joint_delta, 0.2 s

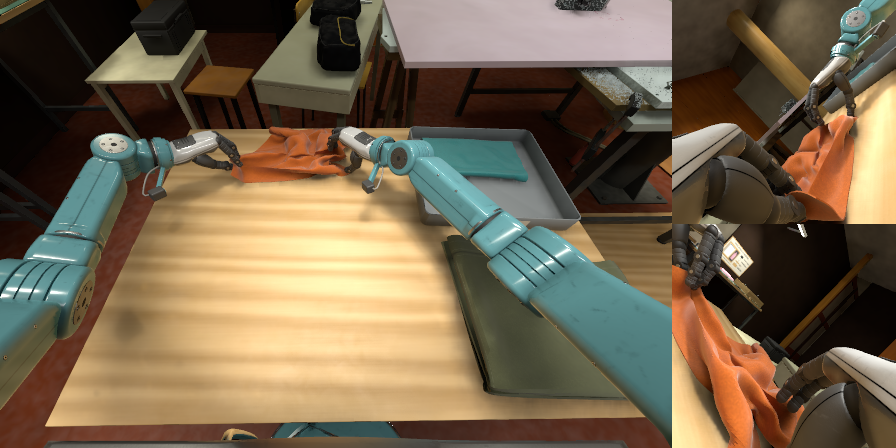R joints 64 10 -47 56 61 -25 -24, 733 -12 753, 38 32 -87, 66 56 50, 54, tips 15 12 124, 21 81 125, 4 82 125. L joints 57 28 -16 53 97 -62 -76, 691 246 772, 32 -45 -84, -49 68 -55, 0, tips 15 -39 126, 21 -53 126, 5 -50 127. Torso joints 177. Base. Head 0 55. Camera 199 0 1218, 57 0 -82, 0 -100 0

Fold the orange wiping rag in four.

R499500500498503502497505t500495500i500500500m500500500 L502502501494500496495500t504462480i497524487m500515492 B500500500 E500500
